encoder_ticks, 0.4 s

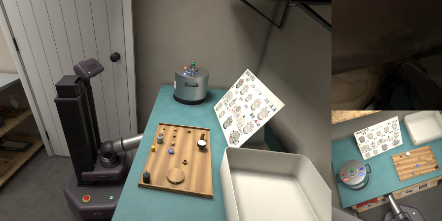R joints -1 71 83 49 91 -74 -158, 697 292 431, -8 -20 -98, 89 43 -15, 20, tips 17 22 106, 17 71 108, 6 43 74, -10 40 66, -21 39 60. Torso joints 84. Base. Camera 323 -998 1394, 9 85 -51, 100 -8 4
2039,2861,2993,2602,3080,1208,246,20,17,22,106,17,71,108,6,43,74,-10,40,66,-21,39,60,84,0,0,2048

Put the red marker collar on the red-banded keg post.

2034,2862,2992,2597,3081,1204,245,13,17,27,106,17,66,108,7,43,75,-10,40,65,-21,39,60,84,0,0,2048
